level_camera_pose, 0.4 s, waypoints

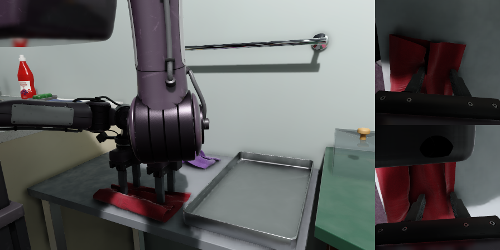R -75 370 700, -2 100 -4, 42 4 91, 48. L -183 369 750, -2 100 -4, 43 5 90, 49. Base. Camera 1104, -1 25 97, 100 4 0
R481592425498600496542504591048 L454592437498600496543505590049 B500500500

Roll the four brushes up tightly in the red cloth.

R483593428497600495542506591050 L456593441498600495543506590050
